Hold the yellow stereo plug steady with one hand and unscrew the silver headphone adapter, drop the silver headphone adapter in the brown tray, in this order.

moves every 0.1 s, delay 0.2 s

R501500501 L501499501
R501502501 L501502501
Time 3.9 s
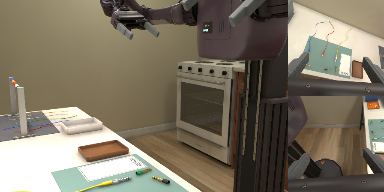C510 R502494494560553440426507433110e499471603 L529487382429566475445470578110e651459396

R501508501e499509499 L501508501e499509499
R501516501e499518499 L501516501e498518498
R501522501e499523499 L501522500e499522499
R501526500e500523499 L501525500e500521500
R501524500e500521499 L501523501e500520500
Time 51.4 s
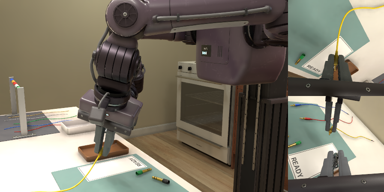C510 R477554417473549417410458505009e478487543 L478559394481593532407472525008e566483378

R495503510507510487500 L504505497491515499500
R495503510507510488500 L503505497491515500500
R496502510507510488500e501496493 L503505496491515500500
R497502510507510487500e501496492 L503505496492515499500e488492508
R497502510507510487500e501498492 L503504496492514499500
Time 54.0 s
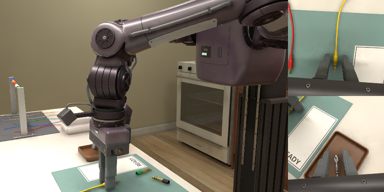C510 R472571428479582447407500537025e479491537 L481573387496600498454500589024e555478385

hold
L500494501
L501486501
R501494501 L503476501499500501506
R501485501 L506468500498500502500
R502474505500500500506 L512466497496500505500
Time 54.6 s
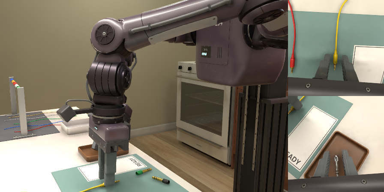C510 R472571428479582447407500537025e479491537 L481571387496600498454500589024e555477385

R506465510502501500500 L519470495494500509500e535487485
R512462518505502500500 L524473494492500512500
R518464527508502500500 L526475494491500512500
R520470531510502500500 L523477495492500511500
R518474530509503500500 L520479496493501510500
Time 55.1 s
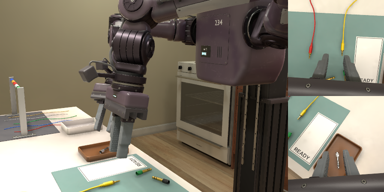C510 R474556432478584450408499539031e479483539 L489554384482598488454502589030e572470378

R514480524507503499500 L516483497495501508500
R510486517505502499500 L511488498496500505500
R505492511504501500500 L506493499497500503500
R502496505502500500500 L502498501499500501500
hold
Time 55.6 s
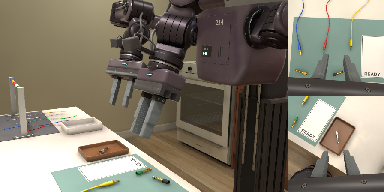C510 R483544446477590463409494542031e480472542 L499544382466591477454505588030e592472373

hold
hold
hold
hold
hold
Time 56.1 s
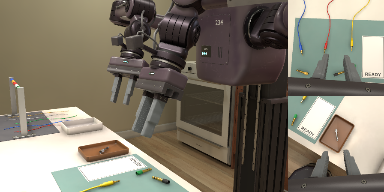C510 R483543446477591465409493542031e480472541 L499544382465591476454505588030e593473373

hold
hold
hold
hold
hold
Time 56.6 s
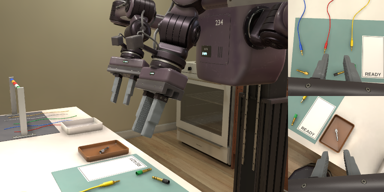C510 R483543446477591465409493542031e480472541 L499544382465591476454505588030e593473373

done
